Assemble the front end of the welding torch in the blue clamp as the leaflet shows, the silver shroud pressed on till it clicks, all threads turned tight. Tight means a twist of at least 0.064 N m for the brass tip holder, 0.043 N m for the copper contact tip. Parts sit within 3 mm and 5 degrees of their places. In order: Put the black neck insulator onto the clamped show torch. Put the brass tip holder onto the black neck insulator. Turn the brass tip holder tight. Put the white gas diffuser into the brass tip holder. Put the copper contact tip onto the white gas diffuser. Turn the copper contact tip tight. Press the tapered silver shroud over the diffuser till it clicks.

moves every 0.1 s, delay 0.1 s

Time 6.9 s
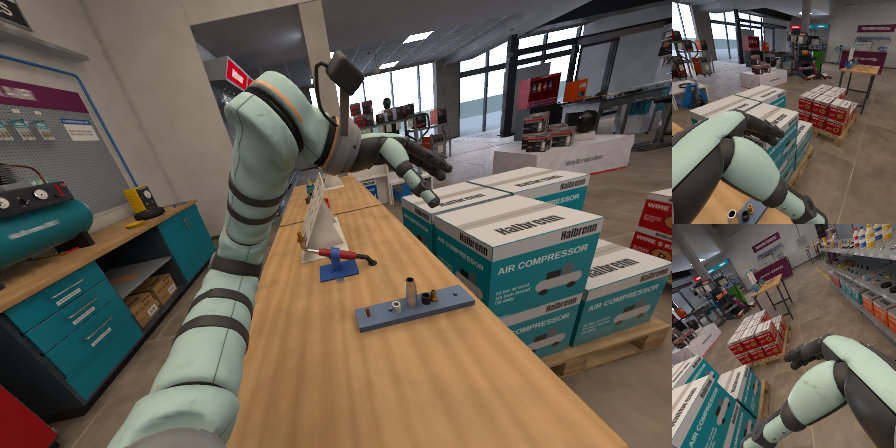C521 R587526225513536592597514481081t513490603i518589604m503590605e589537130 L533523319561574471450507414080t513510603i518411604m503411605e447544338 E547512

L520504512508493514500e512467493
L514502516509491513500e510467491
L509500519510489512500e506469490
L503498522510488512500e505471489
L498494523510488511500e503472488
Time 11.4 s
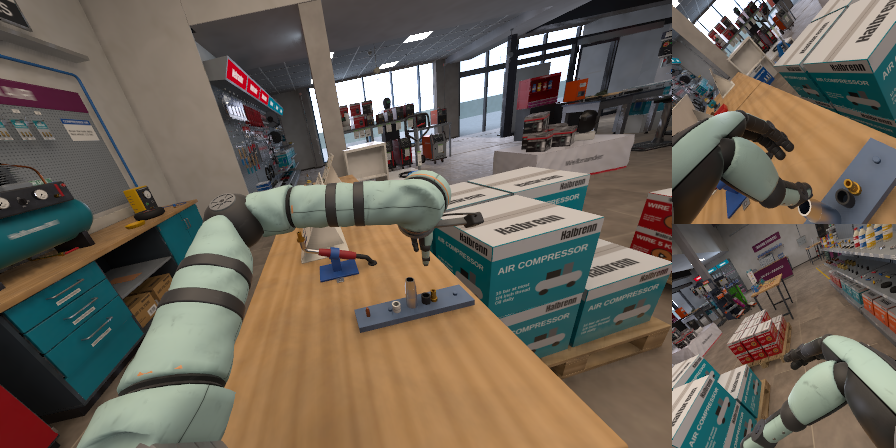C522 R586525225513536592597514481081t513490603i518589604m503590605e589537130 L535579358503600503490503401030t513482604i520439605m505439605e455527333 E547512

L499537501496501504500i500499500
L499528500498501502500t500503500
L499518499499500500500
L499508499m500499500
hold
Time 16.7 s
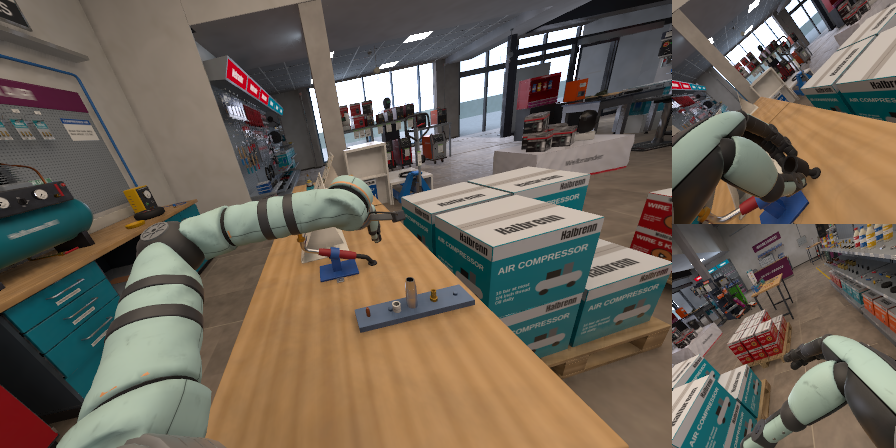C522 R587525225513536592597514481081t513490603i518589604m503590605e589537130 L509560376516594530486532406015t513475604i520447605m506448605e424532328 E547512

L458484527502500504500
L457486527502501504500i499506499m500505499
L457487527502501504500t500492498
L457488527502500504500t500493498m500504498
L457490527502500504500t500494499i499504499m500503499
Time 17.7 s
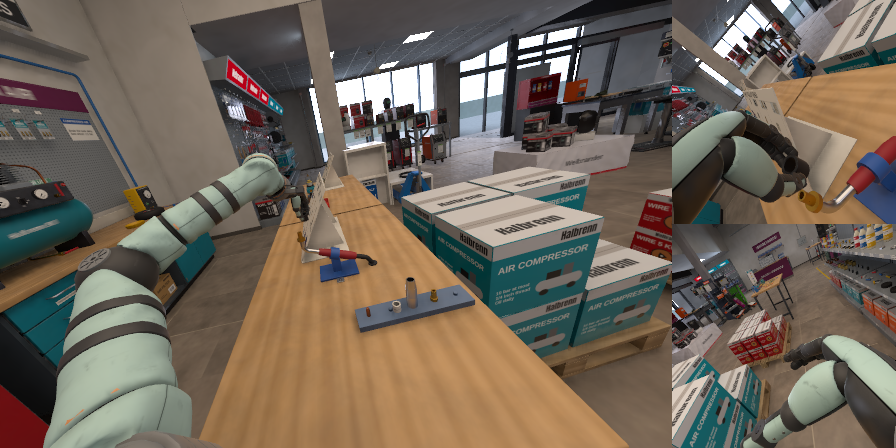C522 R587525225513536592597514481081t513490603i518589604m503590605e589537130 L462552408503599512477512403015t513476604i520447605m505448605e412534322 E547512

L480513514485502501500t501493499i500503499m500502500e519495510
L487516508490502501500t501490498i500505499m500503499
L494513502m500504499
L498510499
Lt500494498m500503499
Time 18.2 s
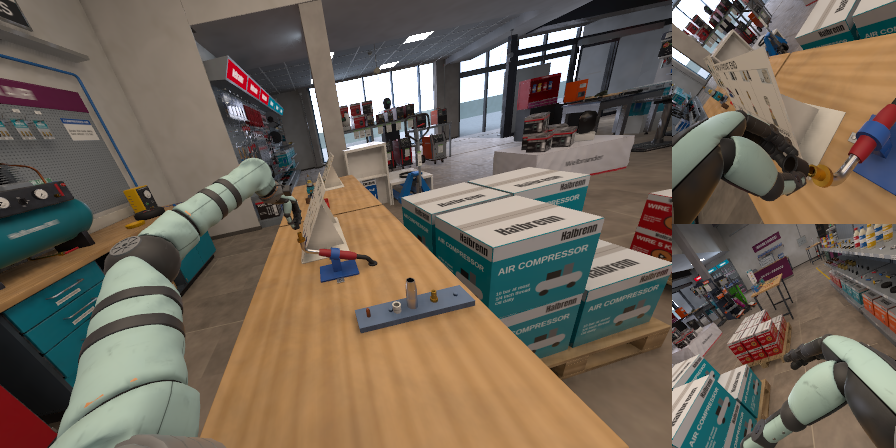C521 R587525225513536592597514481081t513490603i518589604m503590605e589538130 L457560411502600500474500403014t513474604i520447606m505448605e417534324 E547512

Lt500496499i499504499m500502499
Lt500497499i499503499
Lt500497500m500501500
Lt500498499i499502499
L500498498
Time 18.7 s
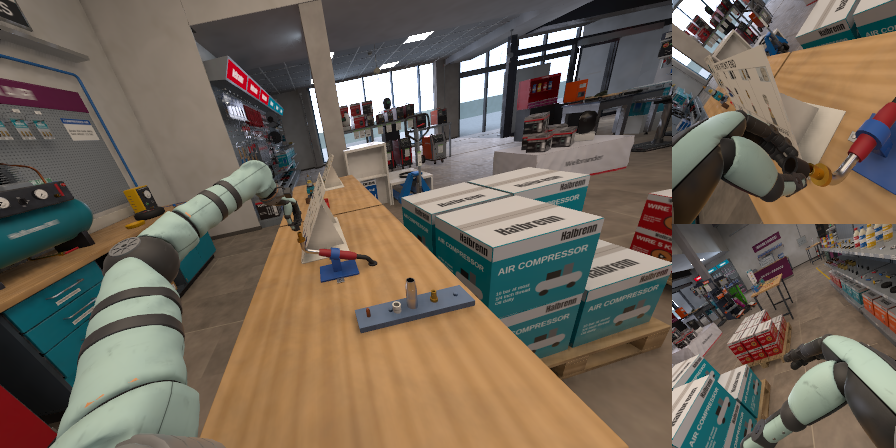C521 R587525225513536592597514481081t513490603i518589604m503590605e589538130 L457560411502600500475500403015t513476604i520448605m505448605e417534324 E547512

L501498498t501498500i500501500
L501497498t501495500i500502500
Lt501491498i500504499m500503499
Lt500493498m500502499
Lt500496499i499503499
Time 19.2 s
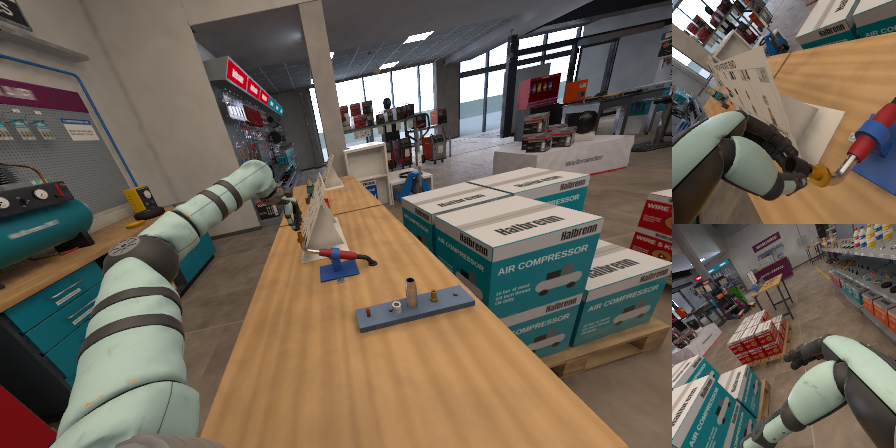C521 R587525225513536592597514481081t513490603i518589604m503590605e589538130 L458560411502600500475500403014t513475604i520448605m505448605e417534324 E547512

L500499499t500498499i499502499m500501499
L501502499m500501500
L502505499t500498500i500501500
L501504499t501495499i500502500
L500502499t501493498i499503499m500502499
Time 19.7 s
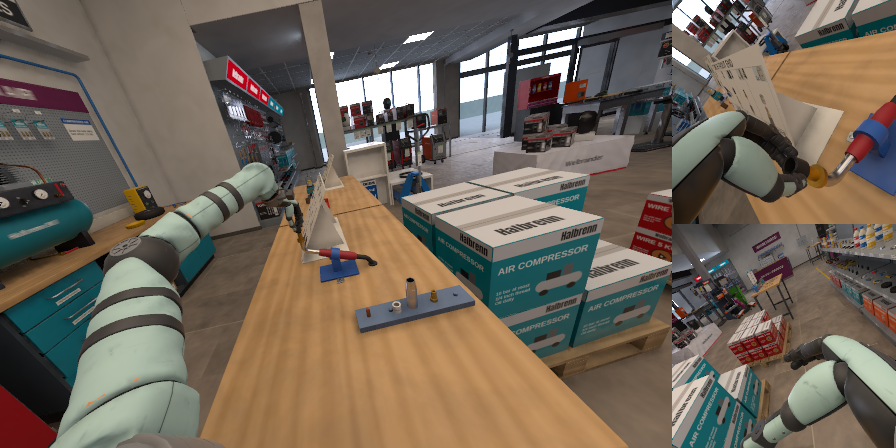C521 R587525225513536592597514481081t513490603i518589604m503590605e589538130 L458562411502600500475500403015t513476605i520447606m505448606e417534324 E547512

L500500499t501494499i499504499
L500500498t500496499
L500502498i500503499
L500504499t500497499
L499505499m500501500
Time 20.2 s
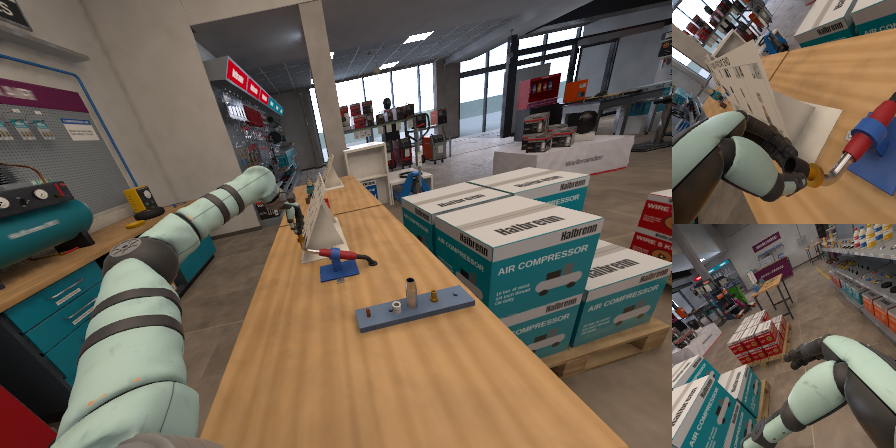C521 R587525225513536592597514481081t513490603i518589604m503590605e589538130 L458564411502600500475500403015t513476604i520448605m505449605e416534324 E547512

L499505498
L500506498t500494499m500502500
L500506499m500503499
L499503499
L499501498m500502499
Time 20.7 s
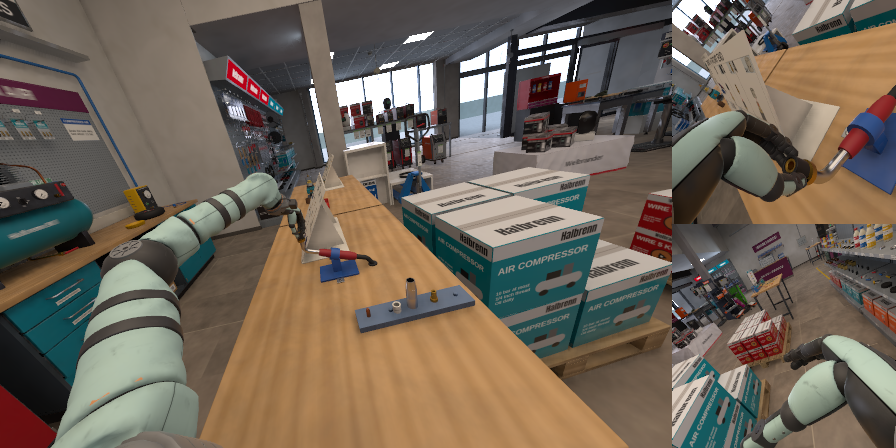C521 R587525225513536592597514481081t513490603i518589604m503590605e589538130 L458568411502600500475500403014t513476604i520447605m505449605e415535324 E547512

Lt501496499
Lt501497500
Li499502500m500501500
Lt500498500
Li500502500
Lt500499500i500501500m500501500
Lt500501500i500500499m500500499
Lt500502500i500499500m500499500
Lt500502500i500498500m500498500
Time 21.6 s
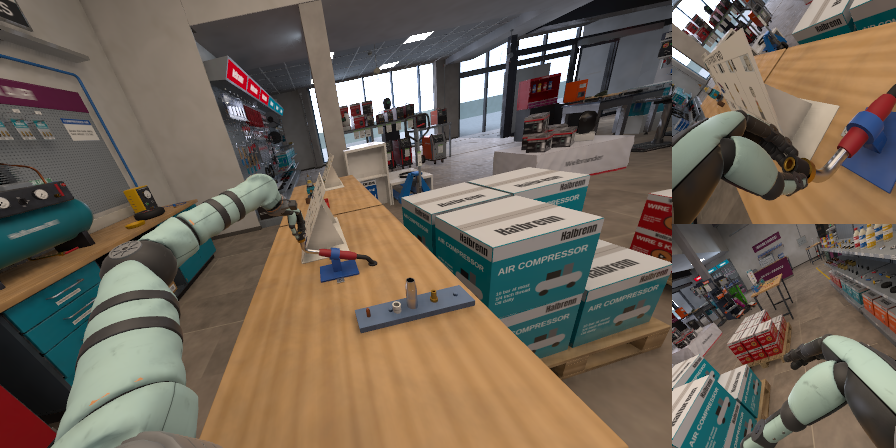C521 R587525225513536592597514481081t513490603i518589604m503590605e589538130 L458568411502600500475500403017t513477605i520446605m505448605e415535324 E547512

L500498499t500503500i500497500m500497500
Lt500505500i500494500m500493500
Li500494500m500492500
hold
hold
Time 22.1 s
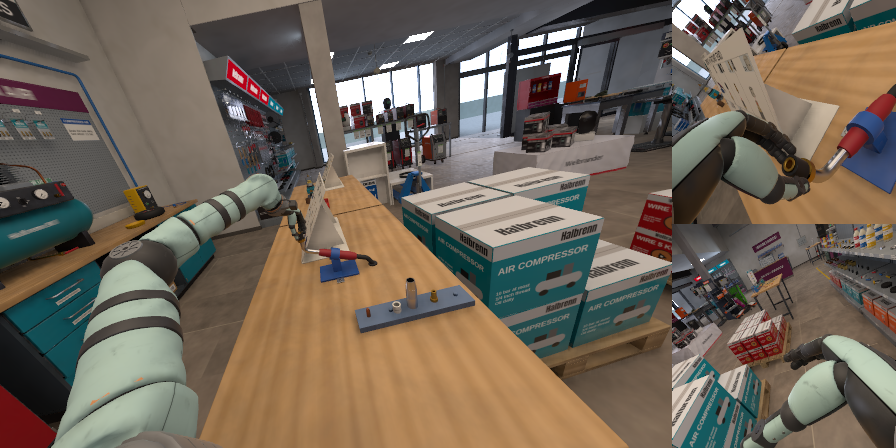C521 R587525225513536592597514481081t513490603i518589604m503590605e589538130 L458568411502600500475500403029t513482605i520440606m506440606e415535324 E547512

hold
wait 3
L500496499
L500487499
L501478497
L508477492506499500500
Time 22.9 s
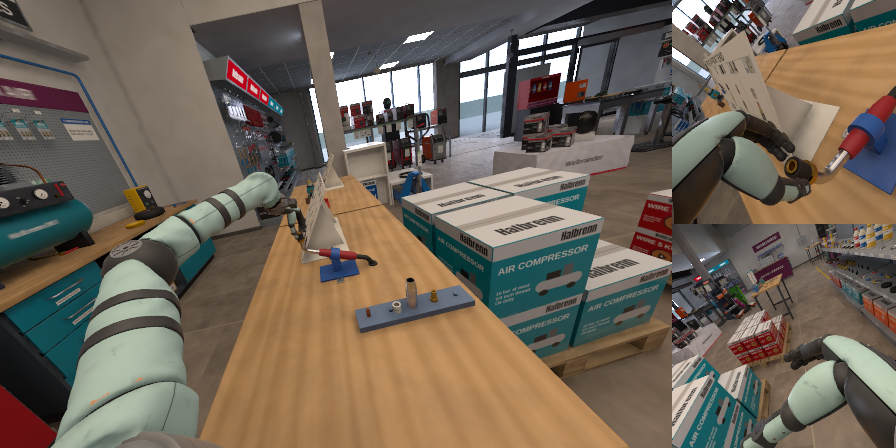C522 R587525225513536592597514481081t513490603i518589604m503590605e589538130 L458565411502600500475500403031t513482605i520439606m506438606e416534324 E547512

L517479486514497499500
L524485481517497499500
L530491477517498498500
L536496474515499496500
L541499472511499495500m500501500
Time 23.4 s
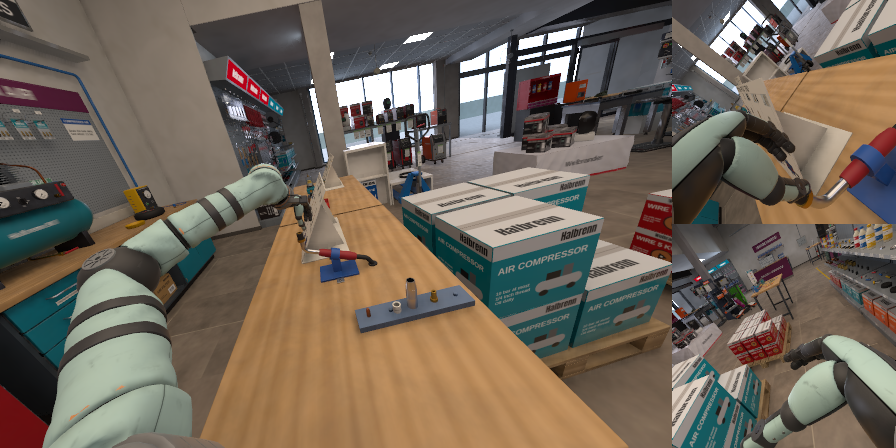C521 R587525225513536592597514481081t513490603i518589604m503590605e589538130 L473557401505596529480529407031t513482605i520439606m506438606e409535320 E547512

L542501472505499496500
L542503473501499496500
L542505474499500496500
L541505473498500496500
L540506473497499496500e523493512
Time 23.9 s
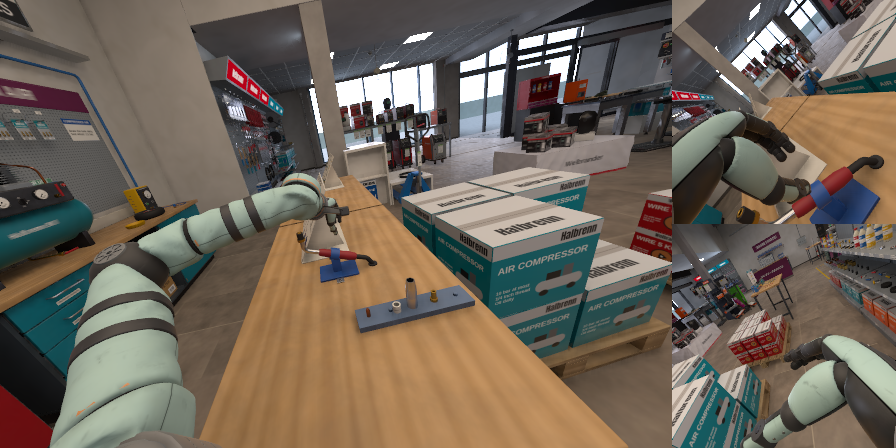C521 R587526225513536592597514481081t513490603i518589604m503590605e589537130 L496560387512594533484534407031t513483605i520439606m505439606e417534325 E547512

L541508474498499496500
L541509474498500496500
L540511474497500496500
L540513474496499497500
L539515475494499499500
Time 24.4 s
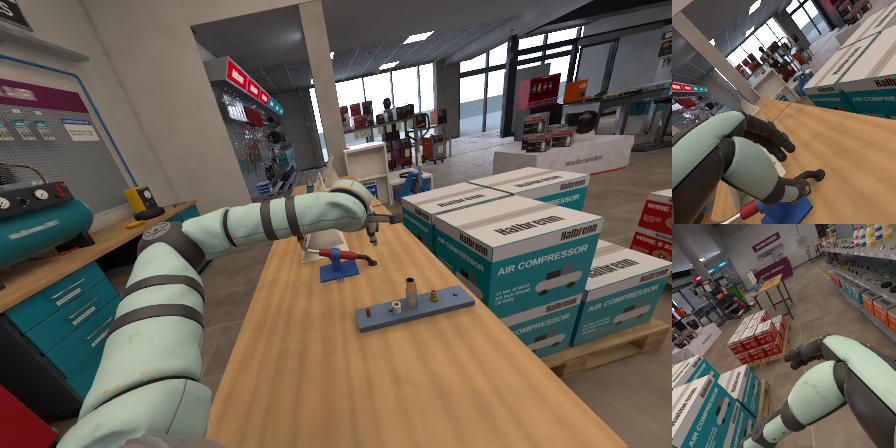C521 R587525225513536592597514481081t513490603i518589604m503590605e589537130 L517566374517594529487531406031t513483605i520439606m505439606e433531331 E547512

L538518477490499503500e543495509
L537522478487499506500e547494506
L533526480486499508500
L528529484486499509500
L519531489490499507500
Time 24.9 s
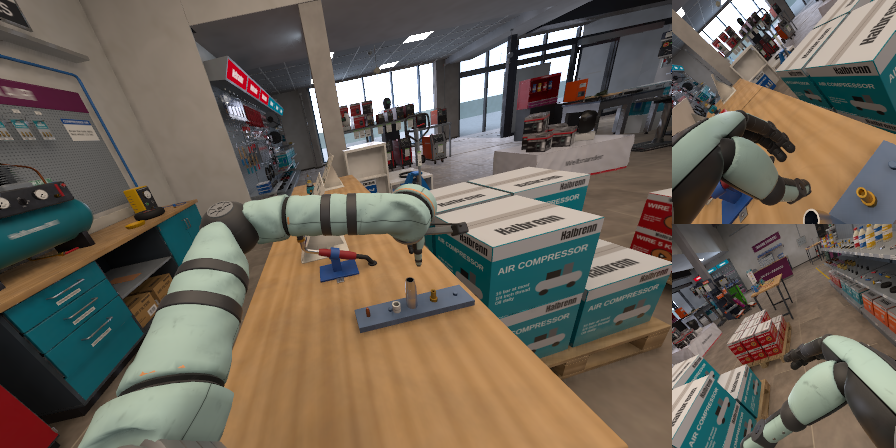C521 R587525225513536592597514481081t513490603i518589604m503590605e589537130 L538581360505600505488506401031t513483605i520439606m505439606e457529334 E547512

L510530493494499505500
L503524497497499502500
L500515499
L499507499
hold
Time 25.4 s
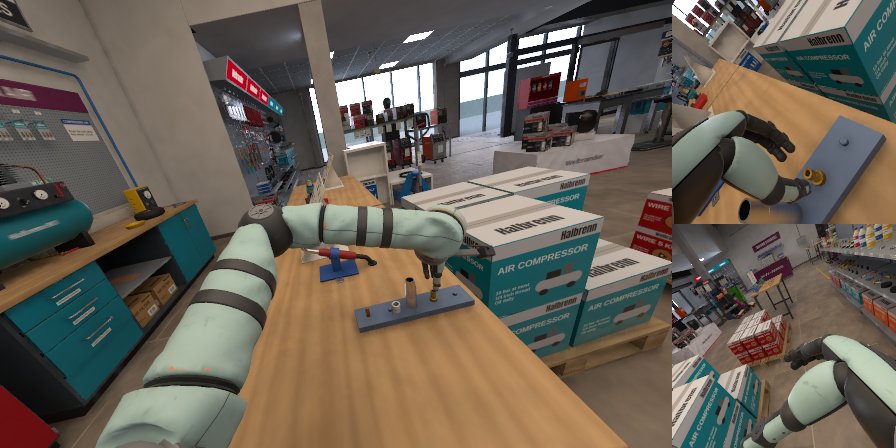C522 R586525225513536592597514481081t513490603i518589604m503590605e589537130 L541593358500600500489500401031t513483605i520439606m505439606e464533335 E547512

hold
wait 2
L498499500
L498499501
hold
L498498500
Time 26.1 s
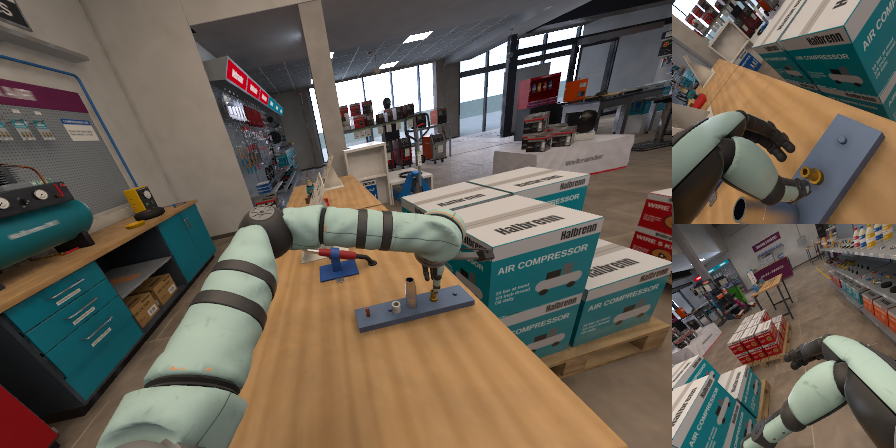C522 R586525225513536592597514481081t513490603i518589604m503590605e589537130 L541593359500600500489500401031t513483605i520439606m505439606e463534335 E547512

hold
hold
L499503499
L499509498500500501500
L499513498
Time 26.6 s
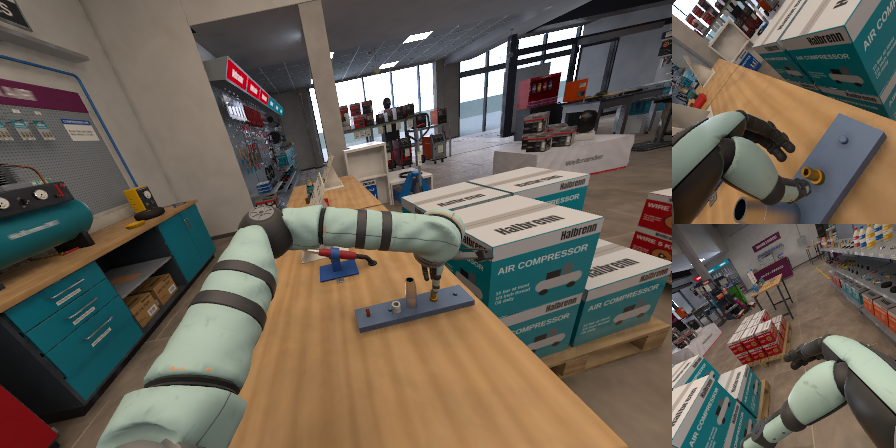C521 R586525225513536592597514481081t513490603i518589604m503590605e589537130 L540595359500600500489500401031t513483605i520439606m505439606e464534336 E547512

L500515499
L499515499
L499513499
L499509499
L499505500
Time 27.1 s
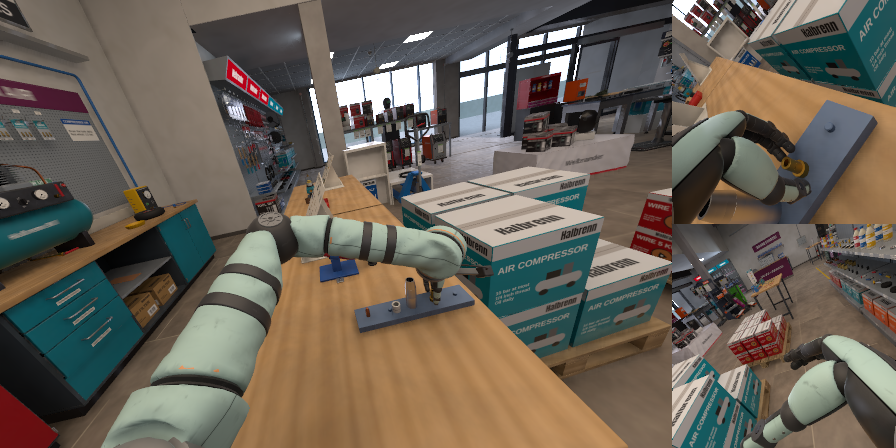C522 R586525225513536592597514481081t513490603i518589604m503590605e589537130 L541603358499600500489500401031t513483605i520439606m505439606e465538336 E547512

L499501500
hold
hold
Lt500496500i500504500m500503500
Lt500494500i500506500m500506500
Lt500493500i500506500
